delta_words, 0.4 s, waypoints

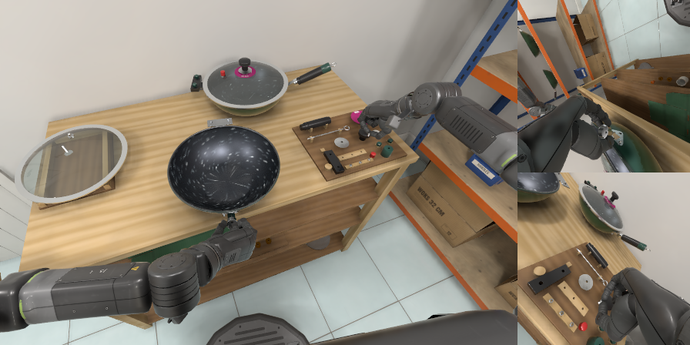R 333 538 566, 7 99 7, -56 -2 83, 0, tips 18 36 106, 19 54 108, 7 43 69, -10 41 61, -21 40 55. L -62 543 264, -15 47 87, -94 -34 2, 18, tips 15 -28 124, 24 -59 125, 5 -63 125, -10 -43 56, -22 -42 51. Base. Head -10 52. Camera 631, 0 79 61, 100 0 0

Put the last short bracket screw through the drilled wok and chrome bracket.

R left 113 up 49 near 65 tipnear 25 ccw 1 tipleft 9t500502499i501498499m500500501r500500501l500500500 L right 0 tipaway 0 close 14t500479493i499506498m500516493r500500500l500500500 B500500500
